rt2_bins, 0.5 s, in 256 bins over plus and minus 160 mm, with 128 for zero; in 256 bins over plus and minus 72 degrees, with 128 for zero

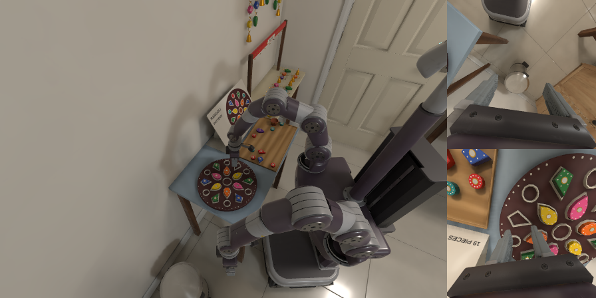R 421 -318 74, 2 1 -100, 6 100 1, 40. L 466 195 134, 0 0 -100, 0 100 0, 94. Base. Camera 455 405 1030, 2 -65 -76, -100 2 -5

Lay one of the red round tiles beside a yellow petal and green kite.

0 48 84 114 128 128 126 147 128 128 128 128 128 128 0 128 128 128
